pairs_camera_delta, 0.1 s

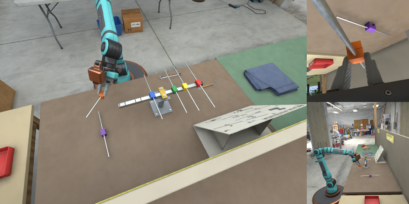R -267 -47 744, -29 93 21, 93 32 -16, 24. Camera 788, 3 -52 -85

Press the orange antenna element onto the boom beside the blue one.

position x=+54 y=-3 z=-20 rotation rx=+0.2 ry=-6.6 rz=-11.8 grip=-23
